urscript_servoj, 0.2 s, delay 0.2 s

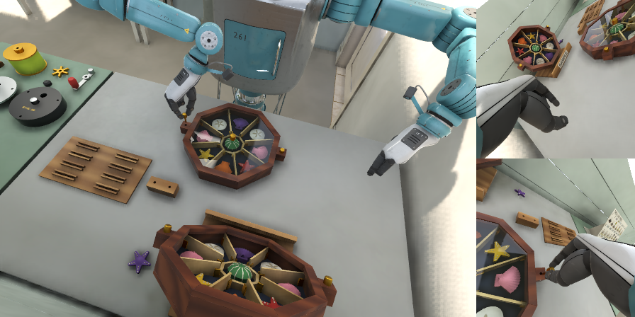R joints 112 25 -109 126 67 -101 141, 442 -132 98, 1 0 -100, 77 -64 0, 2, tips 15 34 125, 16 57 126, 7 44 63. L joints 113 86 -103 103 104 -54 -23, 485 412 131, 0 0 -100, -82 58 0, 15, tips 15 -26 124, 15 -68 126, 6 -43 74. Torso joints 248. Base. Camera 885 115 629, -54 -8 -84, -26 96 7
servoj([1.9618, 0.4357, -1.9040, 2.1983, 1.1684, -1.7625, 2.4524]) # right
rq_move(251) # right
set_thumb([0.015, 0.034, 0.125]) # right
set_index([0.016, 0.057, 0.126]) # right
set_middle([0.007, 0.044, 0.063]) # right
servoj([1.9657, 1.4957, -1.8012, 1.7959, 1.8189, -0.9456, -0.3962]) # left
rq_move(216) # left
set_thumb([0.015, -0.026, 0.124]) # left
set_index([0.015, -0.068, 0.126]) # left
set_middle([0.006, -0.043, 0.074]) # left
set_torso([0.248])
set_base([0.000, 0.000, 0.0000])

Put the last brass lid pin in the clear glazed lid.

servoj([1.9566, 0.4343, -1.9066, 2.1874, 1.1636, -1.7569, 2.4442]) # right
rq_move(255) # right
set_thumb([0.016, 0.045, 0.121]) # right
set_index([0.018, 0.045, 0.123]) # right
set_middle([0.007, 0.045, 0.062]) # right
set_thumb([0.015, -0.025, 0.124]) # left
set_index([0.015, -0.067, 0.125]) # left
set_middle([0.006, -0.044, 0.074]) # left
